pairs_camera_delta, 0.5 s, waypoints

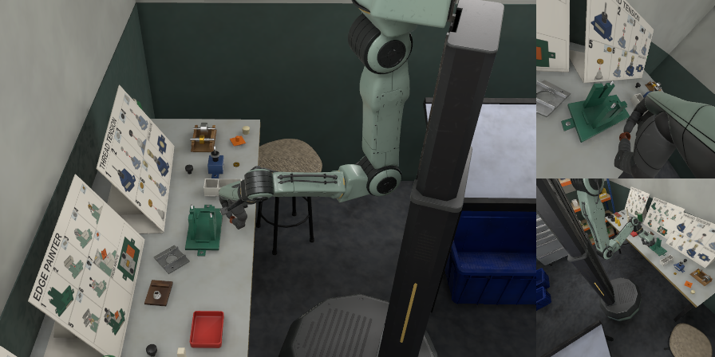R -101 122 1737, 0 74 67, -50 -58 65, 5, tips 22 37 129, 25 70 131, 8 53 80, -13 50 71. Base. Camera 1313, -1 -75 -66

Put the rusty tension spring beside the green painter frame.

position x=+7 y=+76 z=+27 rotation rx=-0.8 ry=+4.3 rz=+3.0 grip=-5 thumb thumb_x=+0 thumb_y=+3 thumb_z=-1 index index_x=+1 index_y=-3 index_z=-2 middle middle_x=+0 middle_y=+0 middle_z=+0 ring ring_x=+0 ring_y=+0 ring_z=+0 | base forward=+0 left=+0 turn_left=+0.0
